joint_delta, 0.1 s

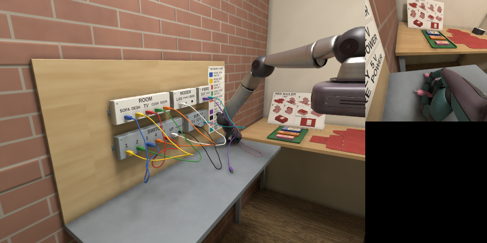R joints 21 98 11 46 101 -52 -11, 624 -307 820, 37 -23 -90, -54 -84 0, 1, tips 18 34 107, 22 56 109, 7 44 65, -10 41 58, -21 40 53. Torso joints 909. Base. Camera 56 868 1278, 61 -75 -24, -78 -62 -4

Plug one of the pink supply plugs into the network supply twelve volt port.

R500501500499500500500499t500507496i499490494m500501498r500500499l500501498 B500500500
